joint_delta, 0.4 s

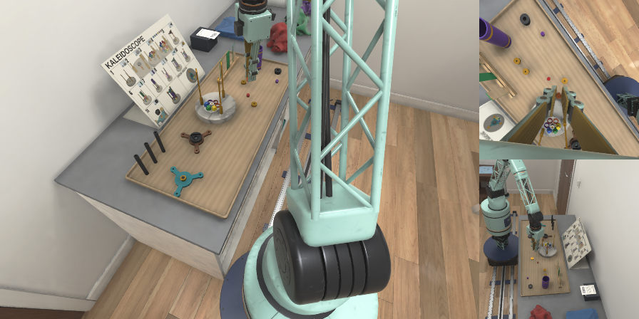R joints 30 34 109 -1 37 77, 656 -363 161, 1 -2 -100, -96 27 -1, 14. Torso joints 80. Base. Camera 37 166 718, 46 -35 -82, -61 -79 0

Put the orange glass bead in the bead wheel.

R426463500510548359496 B500500500
